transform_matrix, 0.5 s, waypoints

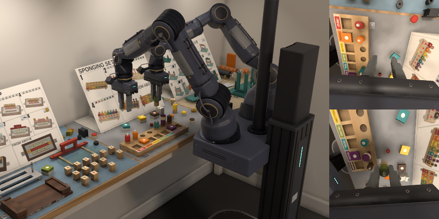R 404 148 141, 0 0 -100, 100 -3 0, 21. L 430 312 137, -1 -1 -100, 100 0 -1, 33. Base. Camera -778 1435 840, 61 -69 -40, -75 -66 1
right matrix: 0.032 0.999 0.001 0.404 0.999 -0.032 -0.003 0.148 -0.003 0.001 -1.000 0.141; gripper: 0.021
left matrix: -0.002 1.000 -0.006 0.430 1.000 0.002 -0.007 0.312 -0.007 -0.006 -1.000 0.137; gripper: 0.033
base: 0.000 0.000 0.000

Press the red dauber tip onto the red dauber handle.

right matrix: 0.000 1.000 -0.002 0.355 1.000 0.000 -0.001 0.242 -0.001 -0.002 -1.000 0.117; gripper: 0.000
left matrix: -0.004 1.000 -0.004 0.506 1.000 0.004 0.001 0.397 0.001 -0.004 -1.000 0.110
base: 0.001 -0.001 0.000
